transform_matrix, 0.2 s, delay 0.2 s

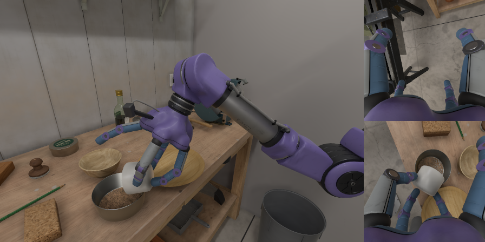R 720 -174 108, 43 24 -87, 0 -97 -26, 68, tips 0 -38 179, 140 0 161, -1 50 181, -32 0 179. L 467 414 332, 41 15 -90, 15 -98 -9, 195, tips 0 110 179, 110 0 179, 0 -110 179, -110 0 179. Camera 566 177 402, 16 -91 -38, -98 -18 1
right matrix: 0.904 0.004 0.427 0.720 -0.107 -0.966 0.236 -0.174 0.414 -0.259 -0.873 0.108; gripper: 0.068; thumb: 0.000 -0.038 0.179; index: 0.140 0.000 0.161; middle: -0.001 0.050 0.181; ring: -0.032 0.000 0.179
left matrix: 0.901 0.152 0.407 0.467 0.098 -0.984 0.149 0.414 0.423 -0.095 -0.901 0.332; gripper: 0.195; thumb: 0.000 0.110 0.179; index: 0.110 0.000 0.179; middle: 0.000 -0.110 0.179; ring: -0.110 0.000 0.179

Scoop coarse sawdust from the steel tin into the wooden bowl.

right matrix: 0.926 -0.009 0.378 0.719 -0.103 -0.968 0.229 -0.170 0.364 -0.251 -0.897 0.095; gripper: 0.053; thumb: 0.000 -0.024 0.174; index: 0.140 0.000 0.160; middle: -0.001 0.030 0.175; ring: -0.032 0.000 0.178
left matrix: 0.900 0.151 0.408 0.467 0.098 -0.984 0.148 0.413 0.424 -0.094 -0.901 0.332
